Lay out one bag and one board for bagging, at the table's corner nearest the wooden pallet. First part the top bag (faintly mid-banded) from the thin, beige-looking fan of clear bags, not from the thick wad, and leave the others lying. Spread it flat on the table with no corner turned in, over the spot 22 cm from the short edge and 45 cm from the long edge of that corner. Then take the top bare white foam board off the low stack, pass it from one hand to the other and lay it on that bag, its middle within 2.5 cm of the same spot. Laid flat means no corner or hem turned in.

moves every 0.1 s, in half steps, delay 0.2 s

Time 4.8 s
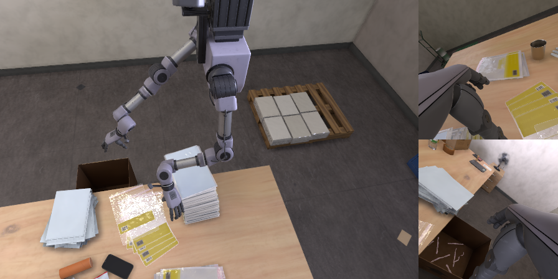C554 R379827466500600500401500485096t515488623i526605624m505606625r484606622l460602603e447731523 L464831376484598492445498583096t515512623i526395624m505394625r484394622l460398603e533773431

hold
R489500509500504503500t500503501i500497501m500496500r500496500l501497501 L476488500502504504500t500497501i500503501m500504500r500504500l501503501
R474498522499508507500t500505501i500495501m500493500r501493500l501497502 L441468500503512511500t500493501i499507501m500507500r501507500l501505503
R452496543496516513500m500495500r500495500l501496502 L418454501505520518500t500490501i499510501m500510500r501510500l502507503
R436494561497522519500t500504501i500495500m500495500r500495500l501495502 L417454505506524520500t500489500i499510500m500511500r501510500l501506503
R435496568497522519500t500504500m500499500r500496500l500499501e521556530 L428460510508524515500t500490500i499510500m500511500r501511500l501505502
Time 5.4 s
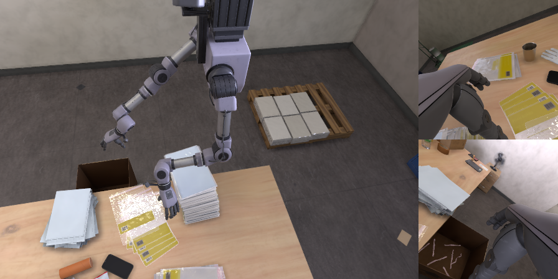C554 R374827471495600499401495491093t515493624i525600626m505601625r484600622l461599605e447733525 L454825376477597496452492587089t515505624i525402626m505401625r485401622l461403606e529772430

R447494560498518517500t500509502i500496501m500498500l500499501e527558527 L441470514508522512500t500490500i499510500m500511500r501511500l501506502
R454492559498518517500t500501500i500499500m500498500r500499500l500499501e509530522 L451474515507522510500t500489500i499510500m500511500r501511500l502508502
R452488564497518519500t499500500m500499500l500499501e502516521 L448472518509524511500t500489500i499510500m500511500r501510500l502509501
R445486577497520521500t500508500i500495500m500497500l500499501e503520527 L443468518508528512500t500489500i499510500m500511500r501510500l502510501
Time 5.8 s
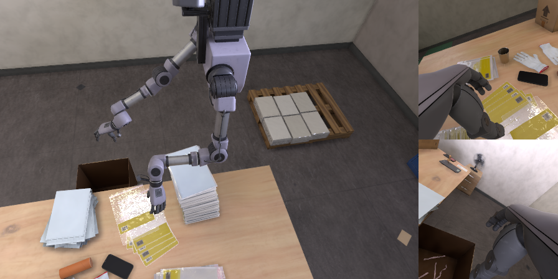C554 R361825484482598498402482506083t515499625i525596626m505598625r485597622l462596606e449741531 L440818379468594506469483594062t515492624i524415626m505415625r486415622l463411609e525772428

R447486587498522523500t500499499i500500499m500499500 L440464521508532512500t500495500i500502500m500501500r500505500l502508500
R450482590498522523500t500501500i500499500m500498500 L440460521506534514500t500502500i500501500m500501500r500501500l501504500
R457480591498520523500t500495499i500502500m500500501 L444456519505532515500t500501500i500503500m500502500r500502500
R463480596500520524500i500501500m500501500 L446452521505532515500t500497500l501503500
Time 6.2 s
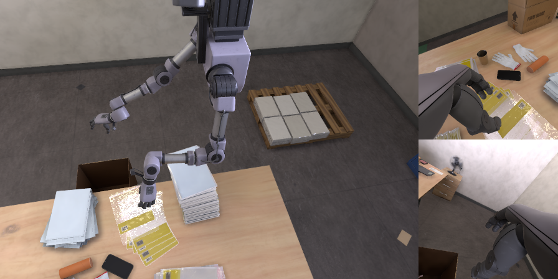C554 R349822502466594500408467521081t515500625i525595625m505596625r485597622l462595607e450746537 L427810383462591519493476597047t515484624i523422626m505422625r487423622l465422609e521771426

R467478598501518525500m500501500 L447450519502532515500t500488499i500506499
R471476593500516524500 L448448518499532516500t500499500i500501500l500501500
R479478600501516523500m500499500 L451446520498532517500t499500500l500501500
R483476604502518524500 L451444520498532517500t500503500
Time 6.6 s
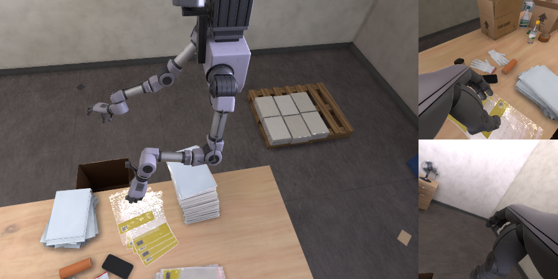C554 R341817523451587505419452533084t515497624i525596625m505597626r485597622l462595607e454753544 L415800388458586530518475595037t515478624i523427625m505425625r487425622l466425609e517769423

R490478599502516524500 L455442519498532517500
R497480601502514524500 L458440519497532519500
R504480602505512524500 L461440521494530519500
R507480602507510522500 L463438523494528519500
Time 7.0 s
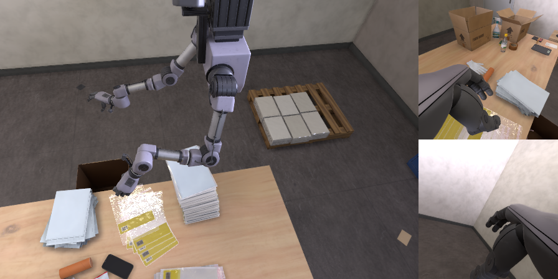C554 R337812545437577512432439541084t515497624i525596625m505596626r485597622l462595607e458759552 L405787393456581539544482588040t515481624i523426626m505425625r487425622l466425609e514767419

R511478600507508522500 L464436521492528520500
R515474601505508524500 L467434521492528520500
R521468601507506525500 L470434524491528522500
R522462594508504524500 L471434522491528522500
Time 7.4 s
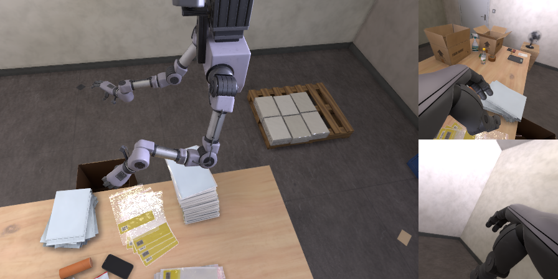C554 R339806568426565519447427542084t515497624i525596625m505596626r485597622l462595607e464764561 L397773398453577544563495577040t515481624i523426626m505425625r487425622l466425609e510765415

R526458592510500525500 L473432524490528523500
R529452589510496528500 L476430526490526523500
R536446582511494526500 L481432526490524523500
R541440579511490526500 L481428526488524525500
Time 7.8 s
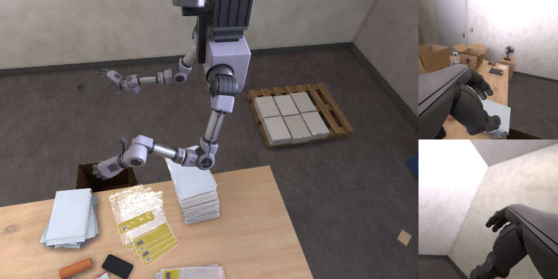C554 R344797587415549522462416538084t515497624i525596625m505596626r485597622l462595607e472769572 L391758403451573548577511563040t515481624i523426626m505425625r487425622l466425609e507762412

R544436568512486525500 L484430526487522523500
R548432560514480523500 L486428527487522523500
R553432546515474522500 L488428527488522525500
R555436532515472516500 L493430529487522526500
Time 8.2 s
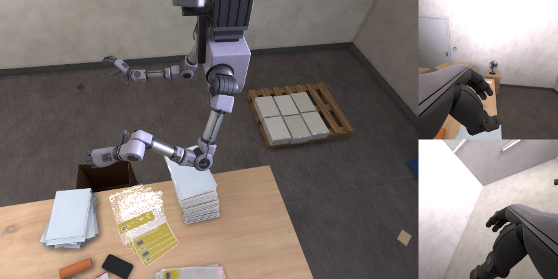C554 R353782602406530516474407526084t515497624i525596625m505596626r485597622l462595607e484771586 L387742409447568550583531546040t515481624i523426626m505425625r487425622l466425609e504759409

R557442517515468511500 L496424528486520527500
R557452506516466506500 L497424530486518527500
R556464495514466499500 L500424530486518527500
R553474489513468495500 L503426530486518527500
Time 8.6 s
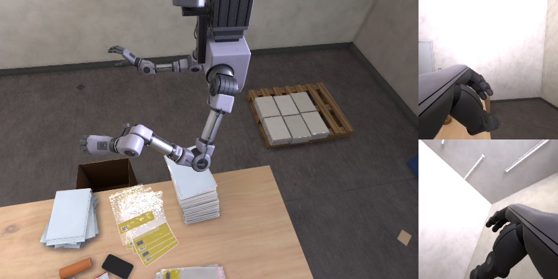C554 R365770606402522496478403510084t515497624i525596625m505596626r485597622l462595607e496769602 L386726415441563551581551529040t515481624i523426626m505425625r487425622l466425609e501756406

R550486487514468491500 L506424532486516527500
R549496482512468487500 L508424532486514527500
R549506482512470481500 L513422533486514530500
R552516482510472477500 L516420536486514530500
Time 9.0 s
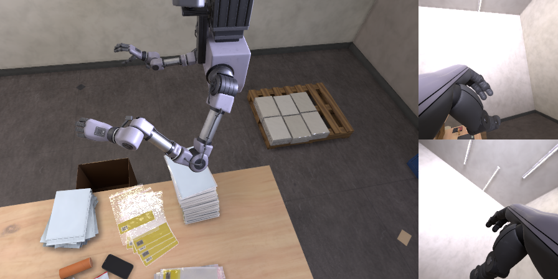C554 R376766602408530476471405494084t515497624i525596625m505596626r485597622l462595607e506763614 L387710422435556551571569513040t515481624i523426626m505425625r487425622l466425609e498753404

R550524487512476475500 L518420536486512530500
R548528490510478474500 L521422536486512530500
R541530494509482476500 L517442526490510523500
R530526497508488480500 L507478510
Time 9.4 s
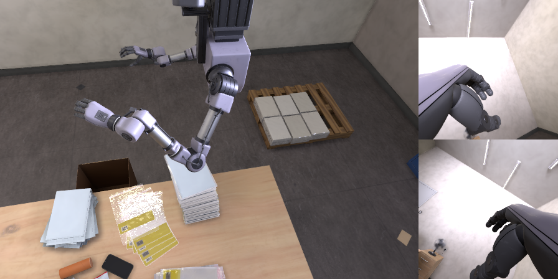C554 R387772599420549464456413479084t515497624i525596625m505596626r485597622l462595607e514755625 L391692430428547552554584498040t515481624i523426626m505425625r487425622l466425609e495749402

R517516499505494488500 L501496501
hold
hold
R500500500
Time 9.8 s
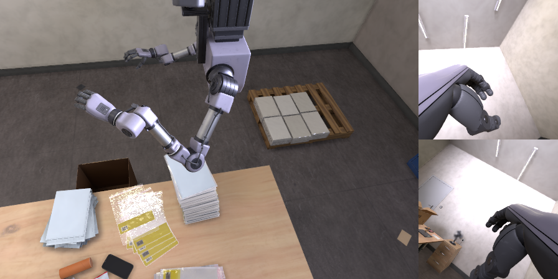C554 R392776598427557462449418473084t515497624i525596625m505596626r485597622l462595607e516751629 L391689431428545553550586496040t515481624i523426626m505425625r487425622l466425609e494748402

hold
B500500501
B500498505
B499495511
B498491518
B498488525
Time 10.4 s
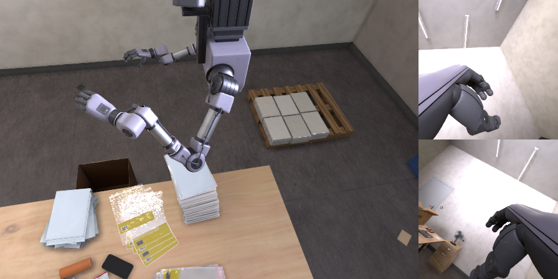C554 R391776597428557461450418472084t515497624i525596625m505596626r485597622l462595607e514751629 L393689430427545552550586496040t515481624i523426626m505425625r487425622l466425609e496748402

B498484532
B497481540
B497478546
B497476552
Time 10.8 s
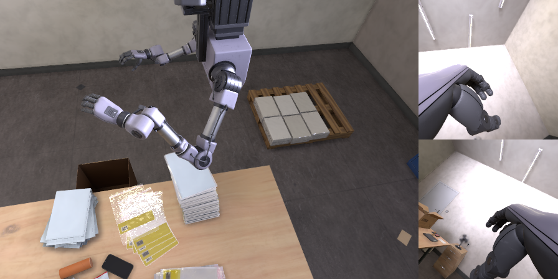C554 R383776591432557454453418468084t515497624i525596625m505596626r485597622l462595607e503751634 L401689424422545545550586501040t515481624i523426626m505425625r487425622l466425609e506748406

B497474556
B496471561
B496468566
B496467570
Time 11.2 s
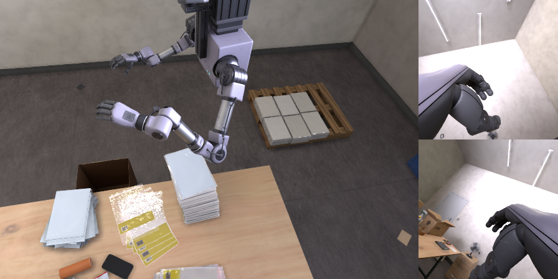C554 R372776577441557443459418460084t515497624i525596625m505596626r485597622l462595607e483751640 L417689416416545531550586510040t515481624i523426626m505425625r487425622l466425609e524748416

B496464576
B496463578
B496462581
B496461582
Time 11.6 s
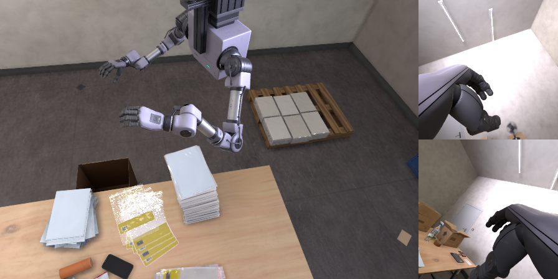C554 R361776556454557432469418452084t515497624i525596625m505596626r485597622l462595607e455751642 L440689409411545512546586520040t515481624i523426626m505425625r487425622l466425609e544748432

B496460584
B496460584
B496460585
B496460585
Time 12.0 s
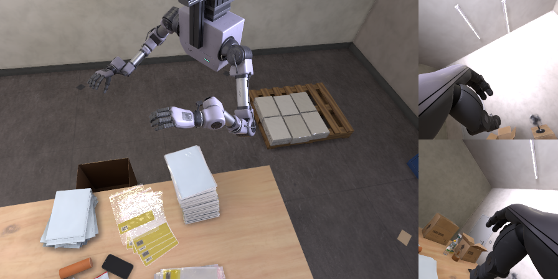C554 R354776530473557423482418446084t515497624i525596625m505596626r485597622l462595607e423751637 L467689408411545489540586531040t515481624i523426626m505425625r487425622l466425609e562748456

B496460585
B496461581
B496462581
B496463579
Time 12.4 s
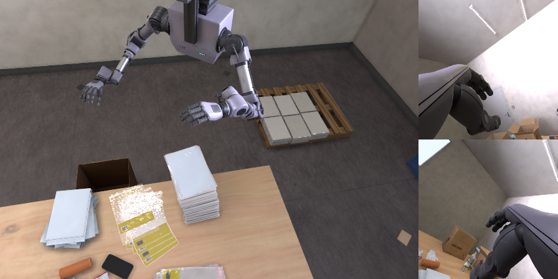C554 R353776503493557418496418443084t515497624i525596625m505596626r485597622l462595607e394751624 L494689413417545467531586540040t515481624i523426626m505425625r487425622l466425609e574748484

B496465573
B496467570
B496469566
B496471562
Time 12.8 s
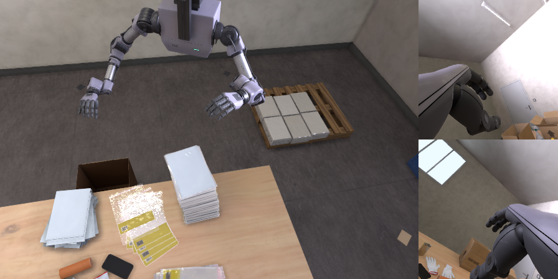C554 R358776480511557419508418443084t515497624i525596625m505596626r485597622l462595607e372751607 L516689423426545450521586546040t515481624i523426626m505425625r487425622l466425609e578748510

B497473557
B497476551
B497479545
B497482538
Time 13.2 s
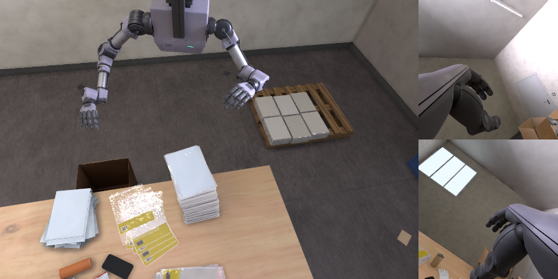C554 R366776463525557422518418446084t515497624i525596625m505596626r485597622l462595607e357751590 L531689434436545438513586549040t515481624i523426626m505425625r487425622l466425609e577748531

B498485530
B498488524
B499492518
B499496511
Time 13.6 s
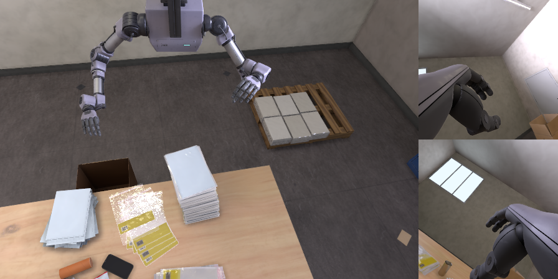C554 R371776454533557425523418448084t515497624i525596625m505596626r485597622l462595607e350751580 L538689442442545432508586550040t515481624i523426626m505425625r487425622l466425609e575748542

hold
hold
hold
hold
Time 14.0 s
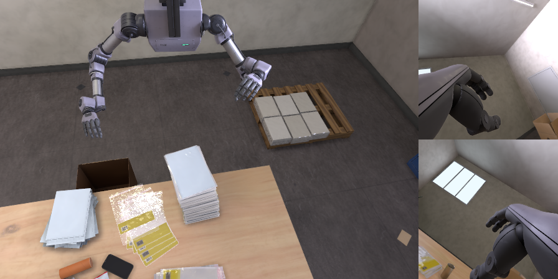C554 R373776453534557425524418448084t515497624i525596625m505596626r485597622l462595607e349751578 L540689443444545431507586550040t515481624i523426626m505425625r487425622l466425609e575748544

hold
R500502500 L500502500
R500508500e500508500 L500508500e500508500
R500514500e500514500 L500514500e500514500
R500520500e497520500 L500520500e500522500
R500526500e499526499 L500526500e500526500
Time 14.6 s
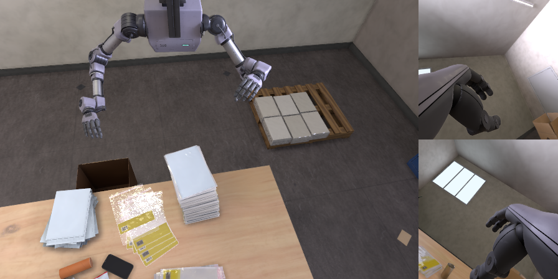C554 R373778453534557425524418448084t515497624i525596625m505596626r485597622l462595607e350753578 L540691443444545431507586550040t515481624i523426626m505425625r487425622l466425609e575750544

R500534500e500534500 L500534500e500534500
R500540500e501540499 L500538500e500538500
R500544500e504546498 L500544500e500542503
R500550500e507548498 L500550500e500544506
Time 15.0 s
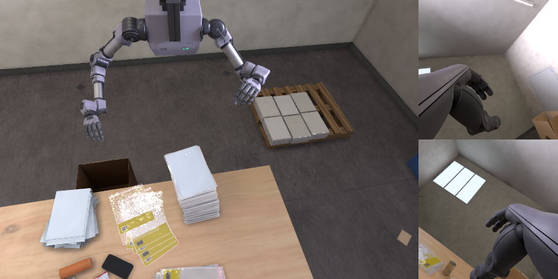C554 R373785453534557425524418448084t515497624i525596625m505596626r485597622l462595607e350760578 L540698443444545431507586550040t515481624i523426626m505425625r487425622l466425609e575757544

R500548500e506548500 L500548500e500544503
R500544500e501544499 L500544500e500542500
R500542500e500544500 L500544500e500542500
R500542500e500542500 L500542500e500542500
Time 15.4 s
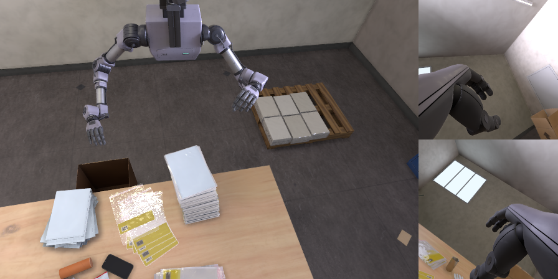C554 R373795453534557425524418448084t515497624i525596625m505596626r485597622l462595607e351770578 L540708443444545431507586550040t515481624i523426626m505425625r487425622l466425609e575766545

R500542500e500542500 L500540500e500542500
R500540500e500540500 L500540500e500540500
R500538500e500540500 L500540500e500540500
R500540500e500540500 L500540500e500540500
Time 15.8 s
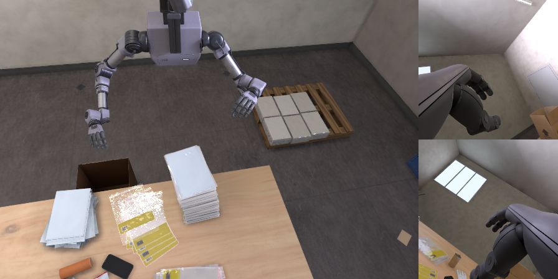C554 R373804453534557425524418448084t515497624i525596625m505596626r485597622l462595607e351779578 L540717443444545431507586550040t515481624i523426626m505425625r487425622l466425609e575776545

R500540500e500540500 L500540500e500540500
R500538500e500540500 L500538500e500540500
R500538500e499538499 L500538500e500538500
R500538500e500538500 L500538500e500538500
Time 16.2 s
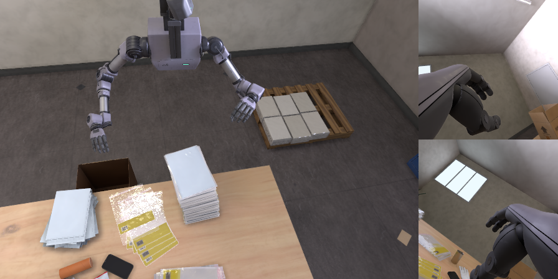C554 R373813453534557425524418448084t515497624i525596625m505596626r485597622l462595607e351788578 L540726443444545431507586550040t515481624i523426626m505425625r487425622l466425609e575784545

R500540500e500540500 L500540500e500540500
R500540500e499540499 L500538500e501540499
R500542500e500542500 L500542500e500542500
R500542500e500542500 L500544500e500542500
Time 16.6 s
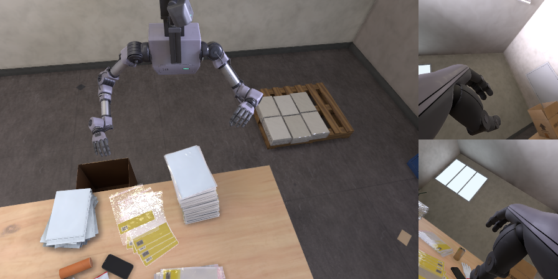C554 R373821453534557425524418448084t515497624i525596625m505596626r485597622l462595607e351796578 L540734443444545431507586550040t515481624i523426626m505425625r487425622l466425609e575793545

R500542500e500542500 L500542500e500542500
R500540500e499540499 L500538500e501540499
R500538500e497540500 L500538500e501540499
R500542500e500542500 L500544500e500542500
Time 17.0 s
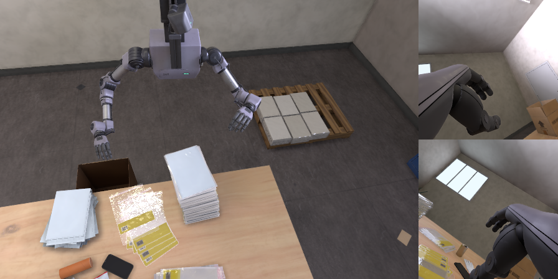C554 R373830453534557425524418448084t515497624i525596625m505596626r485597622l462595607e351805578 L540743443444545431507586550040t515481624i523426626m505425625r487425622l466425609e575802545

R500544500e501544499 L500544500e500542500
R500540500e500540500 L500540500e500540500
R500538500e497540500 L500538500e501540499
R500540500e500540500 L500540500e500540500
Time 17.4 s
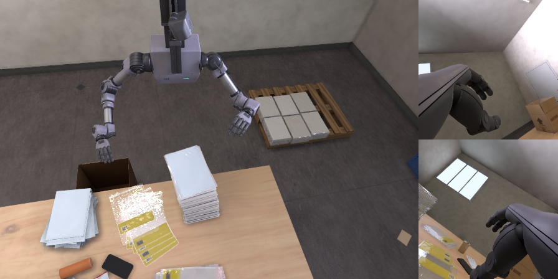C554 R373839453534557425524418448084t515497624i525596625m505596626r485597622l462595607e351814578 L540753443444545431507586550040t515481624i523426626m505425625r487425622l466425609e575811545

R500542500e500542500 L500540500e500540500
R500540500e500540500 L500540500e500540500
R500540500e500540500 L500540500e500540500
R500542500e500542500 L500542500e500542500
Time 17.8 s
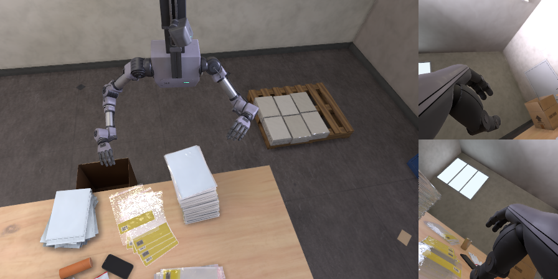C554 R373848453534557425524418448084t515497624i525596625m505596626r485597622l462595607e351823578 L540761443444545431507586550040t515481624i523426626m505425625r487425622l466425609e575819545

R500544500e500544500 L500544500e500544500
R500542500e499542499 L500542500e500544500
R500540500e499540499 L500540500e500540500
R500540500e500540500 L500540500e500540500
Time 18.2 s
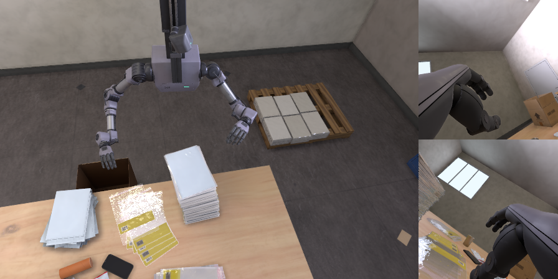C554 R373857453534557425524418448084t515497624i525596625m505596626r485597622l462595607e351832578 L540770443444545431507586550040t515481624i523426626m505425625r487425622l466425609e575829545

R500540500e500540500 L500542500e500540500
R500540500e500540500 L500540500e500540500
R500540500e500540500 L500540500e500540500
R500540500e497540500 L500538500e500540500
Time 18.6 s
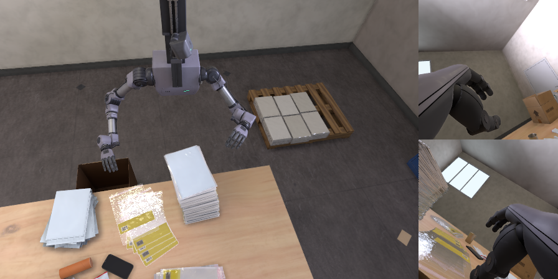C554 R373866453534557425524418448084t515497624i525596625m505596626r485597622l462595607e351841578 L540779443444545431507586550040t515481624i523426626m505425625r487425622l466425609e575837545

R500536500e494538500 L500536500e500540497
R500530500e490532502 L500530500e501538493
R500524500e493524502 L500522500e500528494
R500518500e497518500 L500516500e500518497
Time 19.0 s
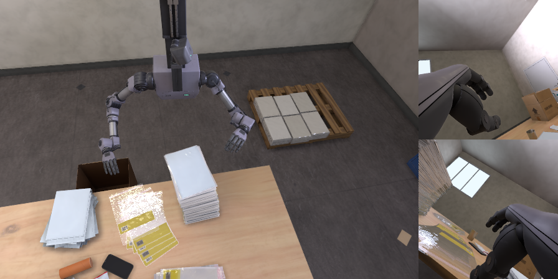C554 R373873453534557425524418448084t515497624i525596625m505596626r485597622l462595607e350849578 L540787443444545431507586550040t515481624i523426626m505425625r487425622l466425609e575846544

R500508500e500510500 L500510500e499510501
R500504500
hold
hold
